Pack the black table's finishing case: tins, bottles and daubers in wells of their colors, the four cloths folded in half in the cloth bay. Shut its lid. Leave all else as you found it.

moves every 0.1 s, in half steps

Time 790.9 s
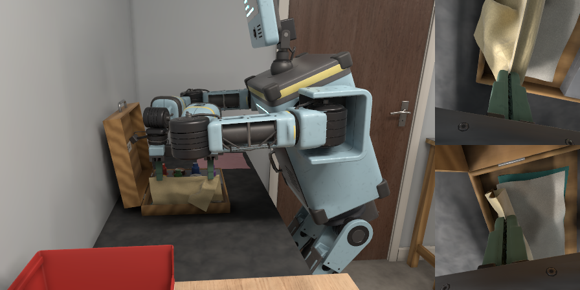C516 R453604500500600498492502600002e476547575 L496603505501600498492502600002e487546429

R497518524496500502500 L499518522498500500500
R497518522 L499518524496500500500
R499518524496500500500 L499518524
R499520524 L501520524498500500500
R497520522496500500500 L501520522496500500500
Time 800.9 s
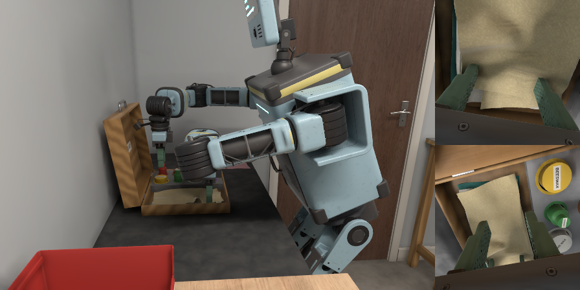C516 R451597520500600500491500600044e480543593 L495627514500600500499500600070e490563438

L504500506500494500500
L504500506500494500500
L504500506500494500500
L502500504500496500500
L502500502500498500500
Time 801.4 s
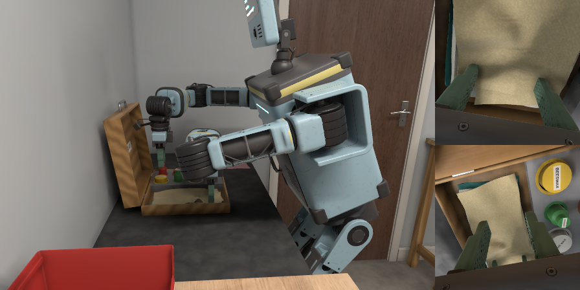C516 R451597520500600500491500600044e480543593 L496627516501600500493500600070e490563439

L500500500
hold
L500500500
L502500502500498500500
L504502502500494500500
L506502504500492500500
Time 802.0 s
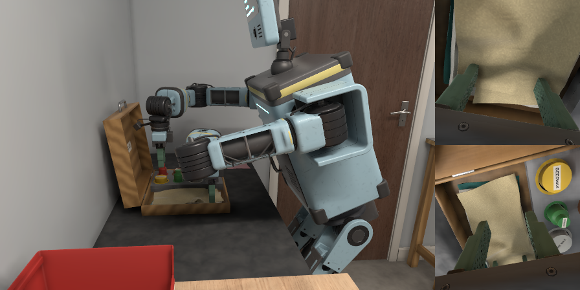C516 R451597520500600500491500600044e480543593 L496628516501600500490500599070e490564440

L506500504500492500500
L506500504500492500500
L506500504500492500500
L506500504500492500500
L506500504500492500500
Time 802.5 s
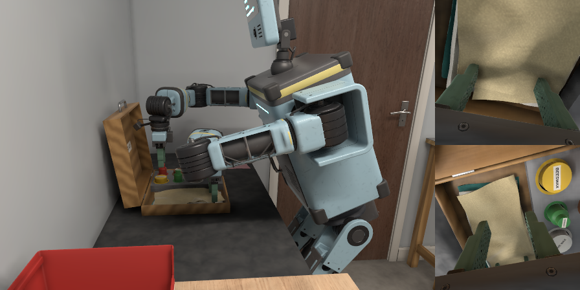C516 R451597520500600500491500600044e480543593 L498627517500600500482500598070e490565441

L506502504500492500500
L504502504500492500500
L504500504500494500500
L506500504500494500500
hold
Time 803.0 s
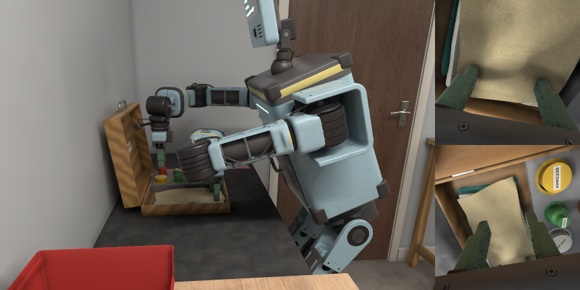C516 R451597520500600500491500600044e480543593 L499628518500600500476500597070e490565442

L502500500500498500500
L500500500
hold
L500498500
L500490500
L498478500
L498468500
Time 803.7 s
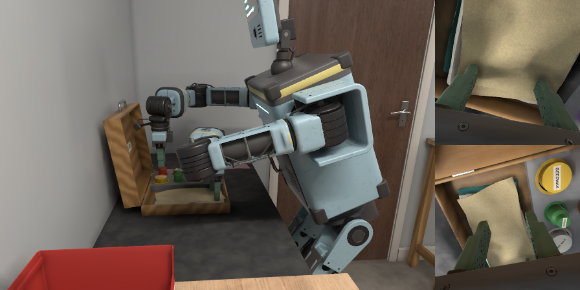C516 R451597520500600500491500600044e480543593 L499626518500600500475500597070e490564442

L498458500500500500493
L496452498500504500500e492466498
L492446496500510500491
L490446495500512500500
L490446495500510500493
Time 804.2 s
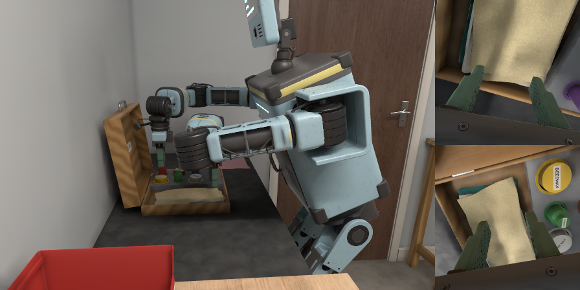C516 R451597520500600500491500600044e480543593 L498612518500600500481500598057e488556441

L488444495500510500500
L490446495498512500496
L490454495498510500500
L492462498500508500500
L494472498
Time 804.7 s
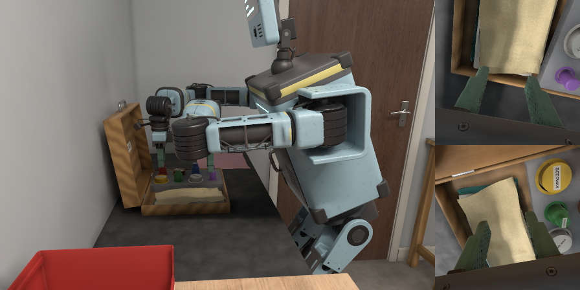C516 R451597520500600500491500600044e480543593 L495598517500600500490500600046e487549440

L496482498500504500500
hold
L500498500500500500497
L500500500500500500497
hold
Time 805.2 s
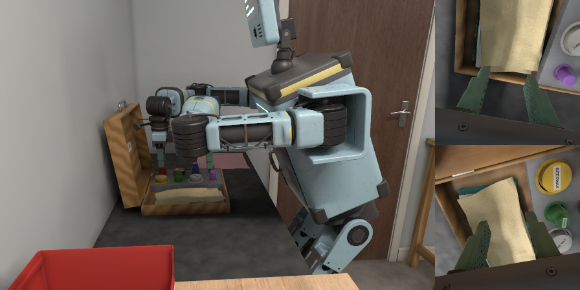C516 R451597520500600500491500600044e480543593 L495596516500600500492500600043e487548440

hold
hold
B500499497
B499498490
B498496479
B496494467
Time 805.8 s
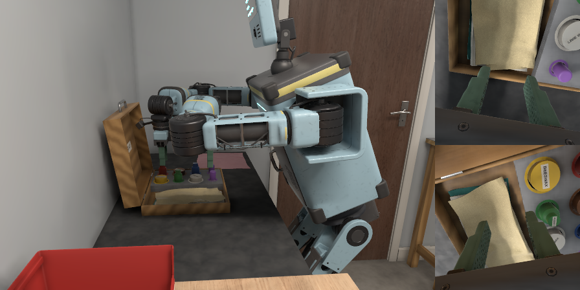C516 R453597527500600500496500600044e483543596 L496596521500600500497500600043e485548444

B495491456
B494489447
B493488439
B492487432
B492486427
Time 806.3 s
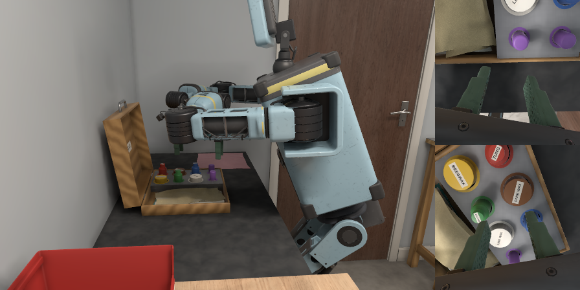C516 R462597557500600500515500599044e507543620 L504596543500600500516500599043e478548470

B491485424
B491485422
B491485422
B491486424
B491486427
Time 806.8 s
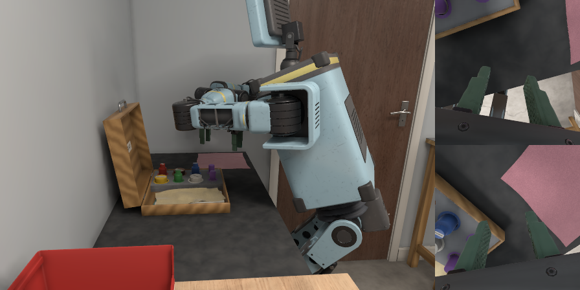C516 R488597596500600500543500590044e549543644 L523596571500600500544500590043e478548509

B492487432
B493488438
B494490446
B495491456
B497493466
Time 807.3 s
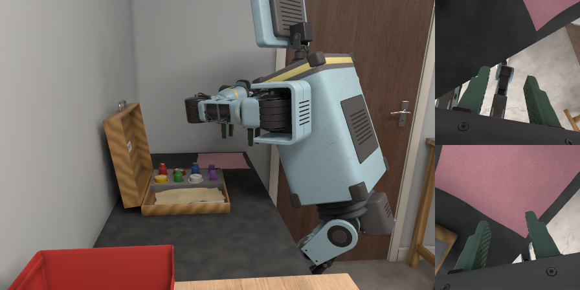C516 R514597620500600500562500578044e584543653 L543596588500600500563500578043e485548537

B498495477
B499498489
hold
hold
hold
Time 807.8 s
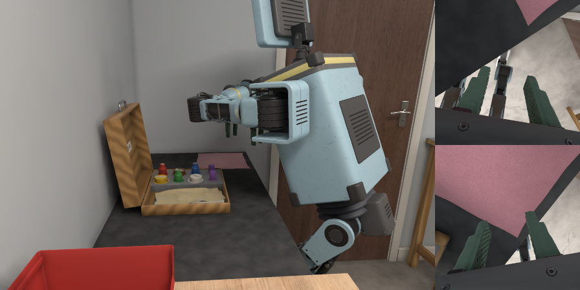C516 R519597624500600500565500576044e591543654 L546596590500600500566500575043e487548543

hold
hold
hold
L498500500
R496502508500506500500 L490502505500506500500
R493504516500512500500 L481504511500512500500
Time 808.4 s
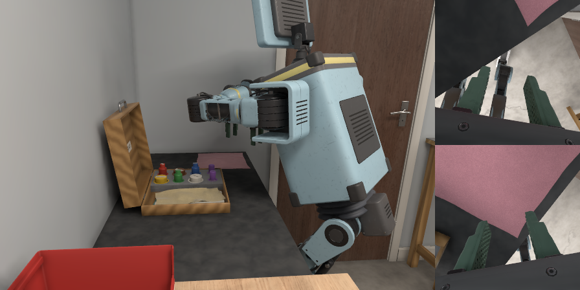C516 R519597625500600500567500574044e591543654 L546596591500600500567500574043e486548542

R491504523500516500500 L471506516500516500500
R486506529500520500500 L463506520500520500500
R484506533500524500500 L457508524500524500500
R482508537500526500500 L452510527500526500500
R482508539500526500500 L450510529500526500500
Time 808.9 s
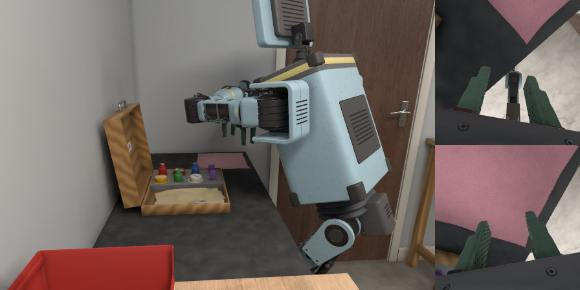C516 R515599633501600500580500560044e590544654 L535598596500600500581500559043e484548540

R482508539500526500500 L450508529500528500500
R482506539502528502500 L450508527502528502500
R482506539502528502500 L450508527502528502500
R484508537500528500500 L452510527500528500500
R484510535500528500500 L454510525500528500500
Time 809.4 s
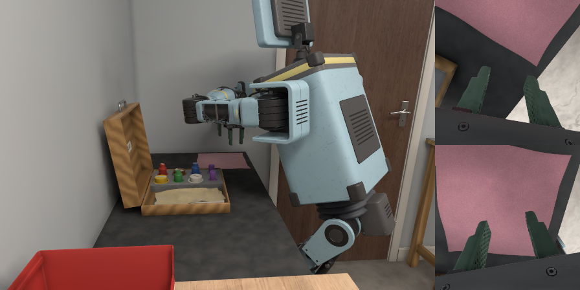C516 R510601643500600500593500537044e587545652 L522600604500600500593500536043e482549538

R486510529500526500500 L461512522500528500500
R488514525500526500500 L467514518500526500500e500496500
R488526527502522500500 L469526518502520502500
R486538531502516500500 L467538520502516502500
R488542527500514500500 L473544516500512500500
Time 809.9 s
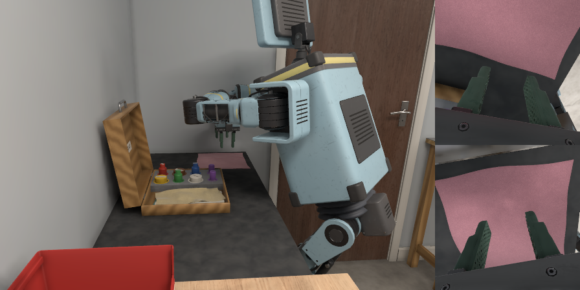C516 R506607651500600500599500516044e584547650 L512607609500600500599500515043e483550538

R493540518500512500500 L483538511500510500500
R495530510 L492530508500508500500
R498518506500504502500 L494520504
R500510502 L498510500500502500500
L500504500
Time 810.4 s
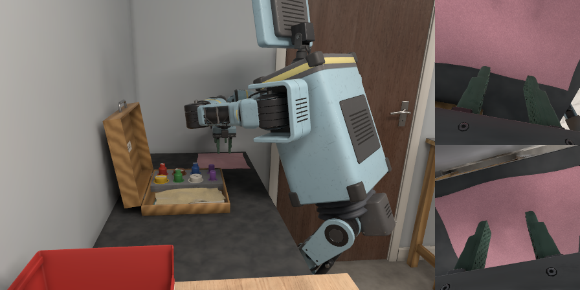C516 R505614654500600500600500509044e582551649 L509614611500600500600500509043e484554539

R500500500 L500500500
hold
L500500500
R500508500 L498508500
R500518502 L498518500
R500530502502500498500 L498526502
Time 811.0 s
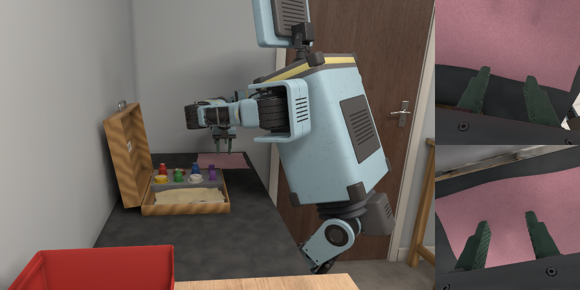C516 R505615654500600500600500509044e582552649 L509615611500600500600500509043e484555539

R500534502 L500532502
R500542502 L498540500
R500544502 L498544500502500500500
R500540502 L500538502
R500532502 L500530502e506508502
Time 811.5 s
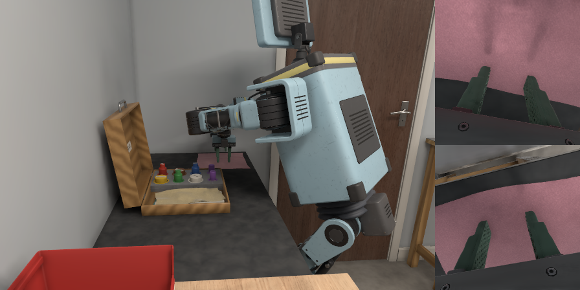C516 R505627655501600500600499509044e581557646 L508626611500600500600500509043e486561538

R500524500 L500522500
R500516500 L500516500
R500508500 L500510500
R500502500
hold
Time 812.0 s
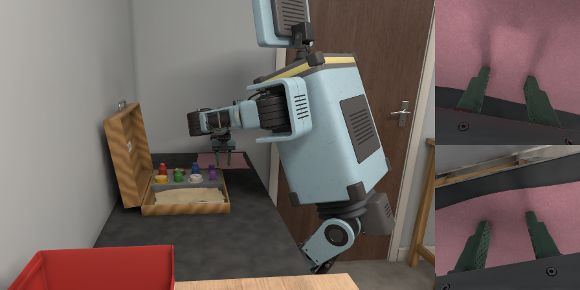C516 R505630655500600500600500509044e580559646 L508630612500600500600500509043e486562539

hold
hold
R500502500 L500502500
R500504500 L500504500
R500506500 L500506500
R500506500 L500506500
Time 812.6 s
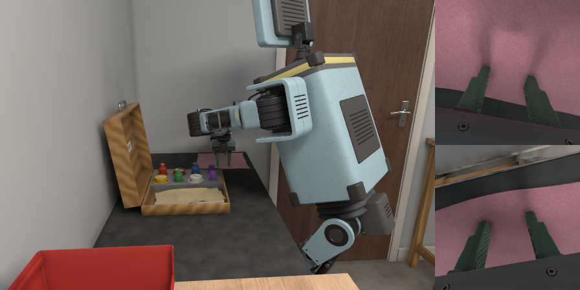C516 R505631655500600500600500509044e580559645 L508631611500600500600500509043e487562539

R500506500 L500506500
R500506500 L500506500
L500508500
hold
R500508500
R500508500500500500495 L500506500500500500496
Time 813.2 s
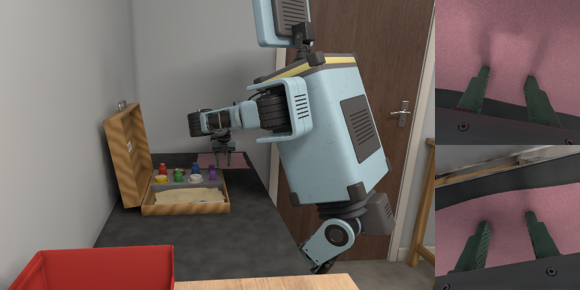C516 R505631655500600501600500509044e580560645 L508631611500600501600500509043e487562539

hold
hold
R502506500
R502506500500500498494 L500506500500500500494
hold
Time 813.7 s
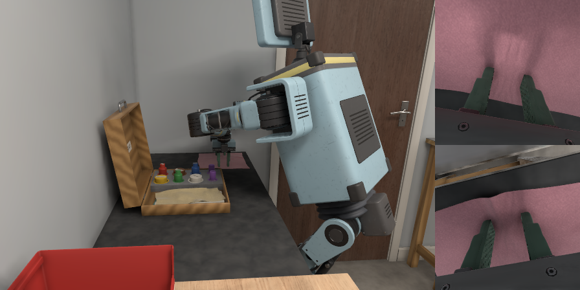C516 R505631655500600501600500509034e580560645 L509631612500600501600500509034e487562539

R500506500500500498495 L500506500500500500495
hold
R502506500500500498494 L498506500500500500494
hold
R504508502500500500495 L500506500498500500495
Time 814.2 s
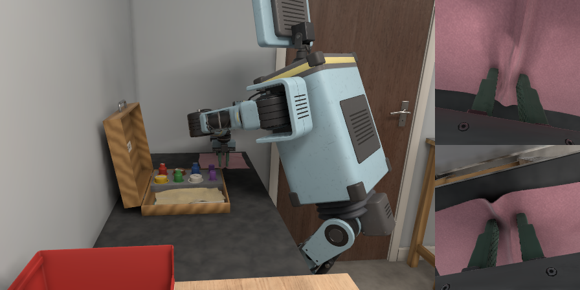C516 R505631655500600501600500509019e580560645 L508631612500600501600500509020e487562539

hold
R504506502498500498494 L500506500500500500494
hold
R502508500500500498495 L498508500500500500495
hold
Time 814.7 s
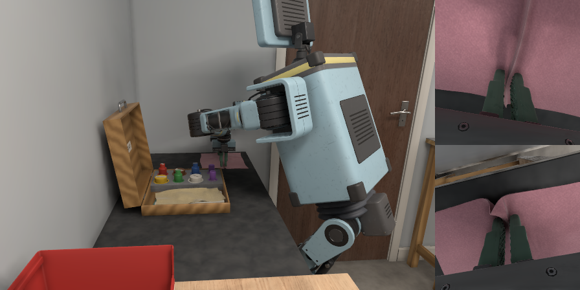C516 R505632655500600500600500509008e580560645 L509631612500600500600500509010e487562539

L500506500500500500497
hold
L498506500500500500505
hold
R502506500
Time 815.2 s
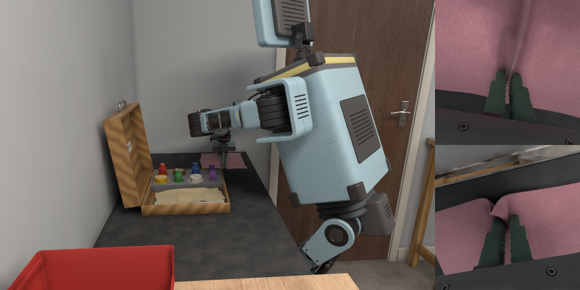C516 R505632655500600500600500509008e580560645 L509631612500600501600500509007e487562539

L498508498
R502508500500500500495 L498508498500500500495
L498506500
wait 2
L498508500
hold
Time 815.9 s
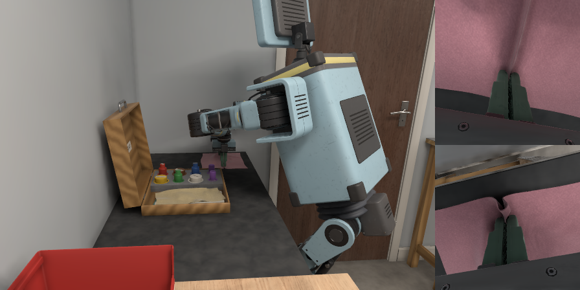C516 R505632655500600500600500509002e580560645 L509631612500600501600500509002e487563539

R500506502500502498490
L498506498
R500508502
hold
hold
R502496500500500500500 L498496500498500500500
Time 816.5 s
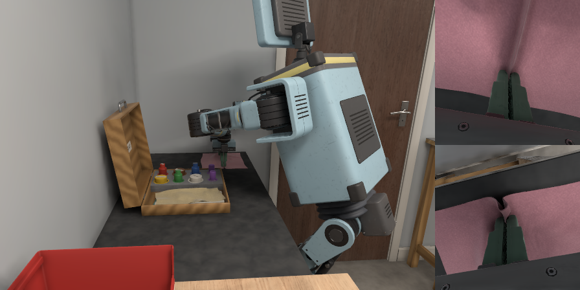C516 R505631655500600500600500509002e580560645 L509631612500600501600500509002e487563539

R502484500 L498484502496500500500
R500468502 L500468502
R500456500 L502456500
R500446498 L500448498
R500440500 L498442500
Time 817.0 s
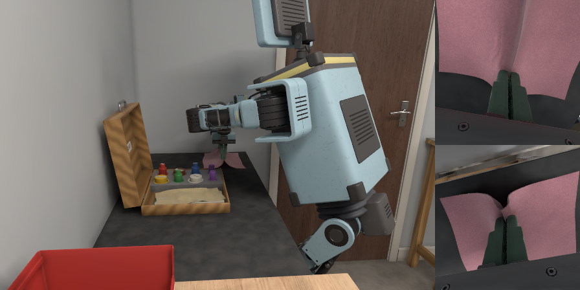C516 R505620655500600500600500509002e581555647 L508620612500600500600500509002e485558539

R500438500 L500440502
R500440498 L500440500
R502440498 L502440498e492464502
R502440496 L504440496
R504442492500496500500 L512440495500494500500
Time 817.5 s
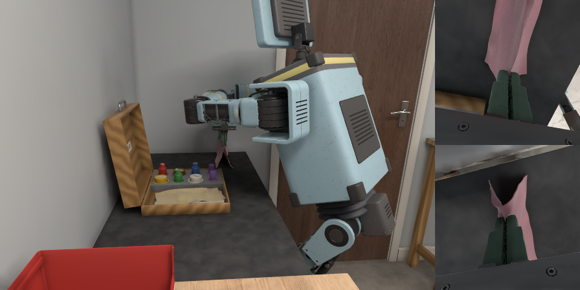C516 R506604654500600500600500509002e583547650 L509603611500600500600500509002e483549539

R505440488500490500500 L521440491500488500500
R505444482500484500500 L529444486498484500500
R507448478498480500500 L537448484498480500500
R512452475498478500500 L545452481500478500500
R516458471500476500500 L549458479500478500500e504474504
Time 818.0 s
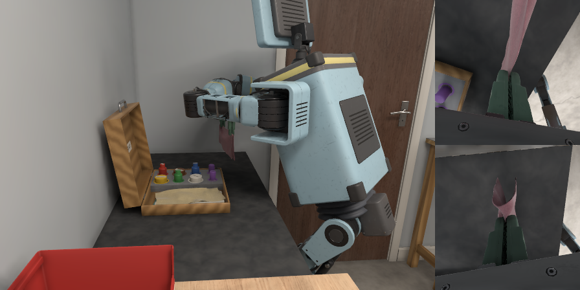C516 R508589649500600500597500526002e585540651 L519589607500600500596500526002e483543540

R518466467500476500500 L551466479500476500500
R520474469500476500500 L553474481500476500500
R518482473500476498500 L551482485500476500500
R516486473498476498500 L549488489498476500500
R516492471498476500500 L549492489498476498500
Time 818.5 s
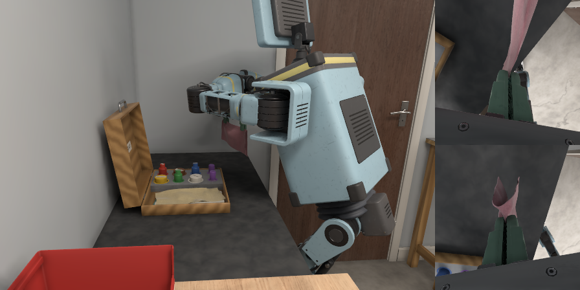C516 R513583640500600500588500547002e589537653 L533583603499600499588501548002e486539543

R518496471500476500500 L551494489500476498500
R520498471500474500500 L551496491500474500500
R520498469500474500500 L551498491500476500500
R522498469500476500500 L551498491500476500500
R524498469500478500500 L551498491500476500500e521492517
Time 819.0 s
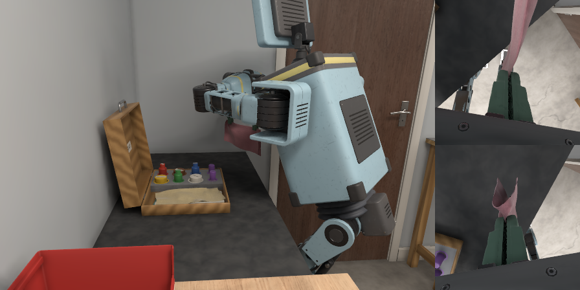C516 R518582632500600501575500566002e592537655 L547582600500600499575501567002e492539547

R522498471498480498500 L543498492500478500500
R517498475498482498500 L534498494500482500500
R511500483500486500500 L524500495500488500500
R507500488500492500500 L516500497500492500500
R504500494500496500500 L508500500
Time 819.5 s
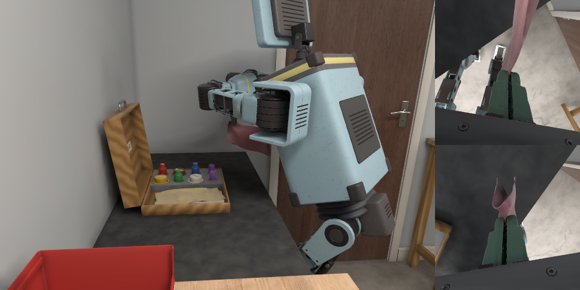C516 R522582627500600500566500575002e594537656 L554582599500600499566501576002e496537551

hold
L500500500
hold
hold
hold
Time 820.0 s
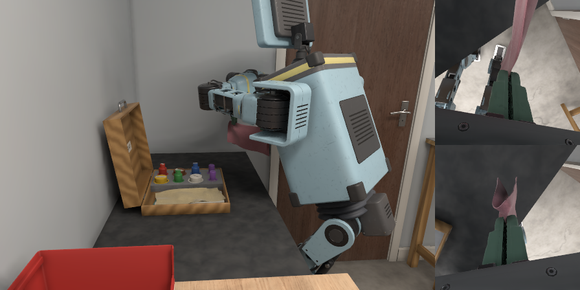C516 R522582627500600500566500575002e594537656 L554582599500600499566501575002e496537551

hold
hold
hold
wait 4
B500501503
B501502511
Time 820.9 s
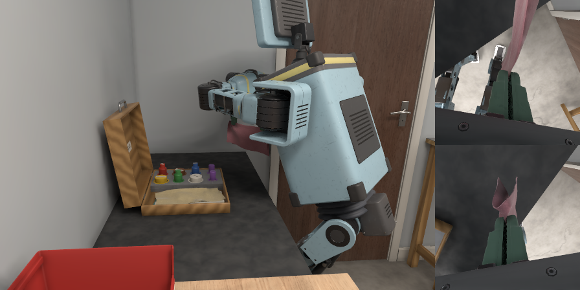C516 R522582626500600500565500576002e594537656 L554582599500600499565501576002e496537551

B502504523
B504506534
B505508544
B505510553
B505511561
